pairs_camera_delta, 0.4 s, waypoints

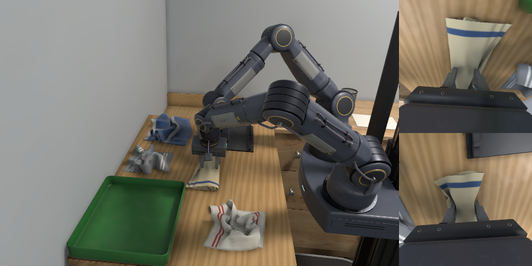R 48 95 1336, -2 89 46, 99 8 -11, 40. L 35 109 1251, 3 69 73, -99 -8 11, 40. Base. Camera 706, 2 -89 -46

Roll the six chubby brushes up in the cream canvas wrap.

R: position x=+0 y=+1 z=+0 rotation rx=+0.0 ry=+0.0 rz=-0.1 grip=-2 | L: position x=-1 y=+2 z=+1 grip=-1 | base forward=+0 left=+0 turn_left=+0.0
